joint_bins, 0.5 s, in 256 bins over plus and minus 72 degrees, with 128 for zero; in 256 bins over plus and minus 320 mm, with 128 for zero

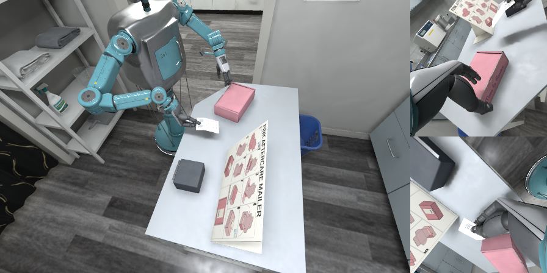R joints 45 73 -53 123 44 -51 -138, 526 -312 134, 95 25 -17, -16 -4 -99, 0, tips 14 42 124, 19 51 125, 5 52 125. L joints 52 18 -47 113 34 -95 31, 474 41 126, -3 1 -100, -87 49 3, 65, tips 15 -7 125, 22 -87 125, 4 -87 125. Torso joints 332. Base. Camera 906 -769 833, -36 47 -81, 85 52 -8

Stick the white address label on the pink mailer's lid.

128 128 128 128 128 128 128 0 129 128 128 128 128 128 128 128 128 128 128 128 128 128 128 128 173 128 128 128 128 128 128 128 128 128 128 128 128 128
